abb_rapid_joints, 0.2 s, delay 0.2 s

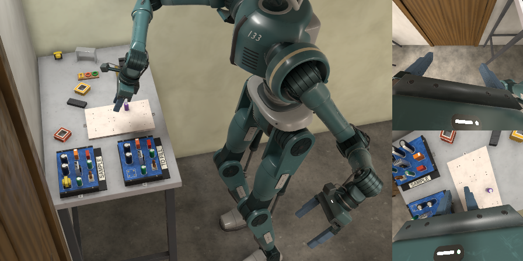R joints 79 36 -94 102 -124 79 86, 519 -154 963, 37 -10 -92, -27 -96 0, 30. L joints -35 16 84 117 -96 90 -66, 174 559 1016, 75 -3 -66, -24 -94 -23, 110. Torso joints 480. Base. Camera 760 1230 2300, -25 -64 -73, -93 36 0
T_ROB_R: MoveAbsJ [78.6,36.2,-93.9,101.7,-124.2,79.3,86.2], vmax, fine, tool0;
T_ROB_R: g_MoveTo 30.5;
T_ROB_L: MoveAbsJ [-34.7,15.8,84.0,117.3,-96.5,90.2,-65.9], vmax, fine, tool0;
T_ROB_L: g_MoveTo 110.0;
Set_torso [480.3];
Set_base [0.0,0.0,0.0];

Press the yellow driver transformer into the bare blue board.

T_ROB_R: MoveAbsJ [77.5,46.2,-92.2,103.3,-124.8,84.8,100.0], vmax, fine, tool0;
T_ROB_R: g_MoveTo 47.5;
T_ROB_L: MoveAbsJ [-34.7,15.9,84.1,117.4,-96.4,90.2,-65.7], vmax, fine, tool0;
Set_torso [479.3];
Set_base [0.0,0.1,0.0];
